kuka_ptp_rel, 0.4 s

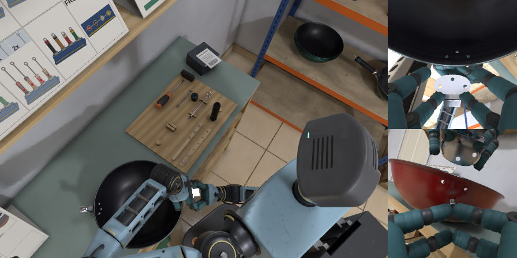R joints -20 -3 -35 73 139 -54 -87, 281 145 39, 45 84 31, 78 -54 31, 0, tips 19 -7 109, 19 8 110, -19 6 110, -19 -6 112. L joints 100 72 -118 143 -90 64 39, 270 160 132, -13 -27 -95, 88 -47 1, 53, tips 18 34 131, 19 -35 131, -19 -18 134, -19 18 134. Torso joints 778. Base. Camera 105 348 1090, 32 -34 -88, -60 -80 9

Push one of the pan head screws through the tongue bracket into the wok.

L: PTP_REL {A1 -2.75, A2 -1.90, A3 -1.15, A4 -3.66, A5 -2.07, A6 -2.60, A7 0.79}
L: GRIP(52.3)
